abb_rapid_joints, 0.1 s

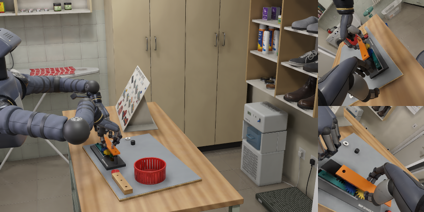R joints 87 33 -93 119 51 -77 78, 490 -37 88, -3 1 -100, 97 24 -2, 27, tips 15 24 124, 23 67 125, 7 67 125, -10 43 56, -22 42 51. L joints 62 57 -64 118 90 -63 -21, 445 146 78, 0 0 -100, -26 97 0, 45, tips 15 -17 124, 21 -77 126, 4 -77 125, -12 -78 122, -27 -80 109. Torso joints 676. Base. Camera 399 -1708 828, 18 93 -32, 98 -19 -1
T_ROB_R: MoveAbsJ [87.3,32.7,-92.8,119.1,51.5,-76.8,77.6], vmax, fine, tool0;
T_ROB_R: g_MoveTo 27.2;
T_ROB_R: Set_thumb [14.8,24.4,124.3];
T_ROB_R: Set_index [23.4,66.6,125.5];
T_ROB_R: Set_middle [6.6,66.6,125.5];
T_ROB_R: Set_ring [-10.4,42.5,55.7];
T_ROB_R: Set_little [-21.9,41.8,50.7];
T_ROB_L: MoveAbsJ [61.8,57.5,-64.0,117.7,90.1,-63.5,-21.0], vmax, fine, tool0;
T_ROB_L: g_MoveTo 44.9;
T_ROB_L: Set_thumb [15.1,-16.8,124.2];
T_ROB_L: Set_index [20.9,-76.9,125.5];
T_ROB_L: Set_middle [4.2,-76.6,125.4];
T_ROB_L: Set_ring [-12.4,-77.7,121.7];
T_ROB_L: Set_little [-27.3,-79.6,109.3];
Set_torso [675.5];
Set_base [0.0,0.0,0.0];

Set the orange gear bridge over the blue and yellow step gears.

T_ROB_R: MoveAbsJ [87.7,32.8,-93.4,119.1,51.4,-76.5,77.9], vmax, fine, tool0;
T_ROB_R: g_MoveTo 12.4;
T_ROB_R: Set_thumb [15.7,36.4,121.7];
T_ROB_R: Set_index [22.8,61.2,124.3];
T_ROB_R: Set_middle [6.1,60.2,123.5];
T_ROB_R: Set_ring [-10.6,42.8,55.4];
T_ROB_R: Set_little [-21.2,41.0,51.2];
T_ROB_L: MoveAbsJ [62.0,57.5,-63.9,117.8,90.3,-63.7,-20.9], vmax, fine, tool0;
T_ROB_L: g_MoveTo 45.2;
T_ROB_L: Set_thumb [15.3,-16.0,124.3];
T_ROB_L: Set_index [20.9,-77.1,125.5];
T_ROB_L: Set_middle [4.1,-77.2,125.4];
Set_torso [674.3];
